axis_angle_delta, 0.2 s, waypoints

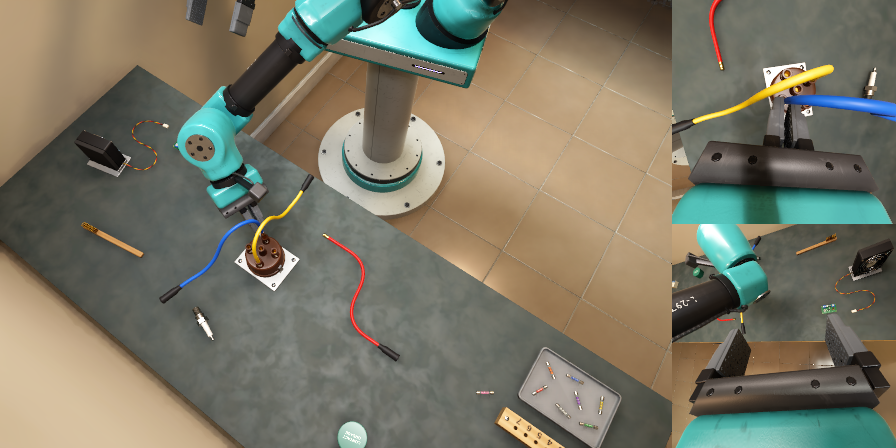R 466 -252 301, 81 -1 -59, -13 -98 -16, 94. L 751 -80 114, 35 50 -79, 83 -56 1, 5. Camera 1033 207 938, -37 -15 -92, -34 94 -2

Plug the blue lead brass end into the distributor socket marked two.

right position: 0.0 0.0 0.0
left position: 0.1 0.1 -0.3; rotation: 0.00 0.00 1.00 1.0; gripper: 0.0
